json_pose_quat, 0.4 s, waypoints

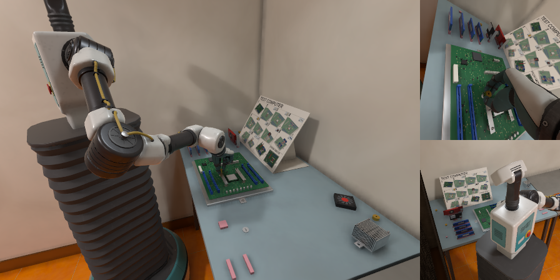R 345 -363 56, 3 2 -100, 88 47 3, 9, tips 16 36 123, 24 59 125, 6 60 125, -10 40 61, -21 39 56. Base. Camera -132 -881 510, 58 70 -41, 75 -66 -6
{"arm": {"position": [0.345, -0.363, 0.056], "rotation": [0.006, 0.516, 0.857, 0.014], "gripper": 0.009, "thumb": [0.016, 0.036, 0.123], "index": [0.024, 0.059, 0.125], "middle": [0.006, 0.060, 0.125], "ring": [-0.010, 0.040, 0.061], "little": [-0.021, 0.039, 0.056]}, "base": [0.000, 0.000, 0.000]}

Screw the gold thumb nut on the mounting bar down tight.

{"arm": {"position": [0.346, -0.362, 0.057], "rotation": [0.014, 0.776, 0.631, 0.010], "gripper": 0.000, "thumb": [0.016, 0.047, 0.119], "index": [0.023, 0.052, 0.122], "middle": [0.005, 0.053, 0.122], "ring": [-0.010, 0.041, 0.058], "little": [-0.021, 0.040, 0.053]}}
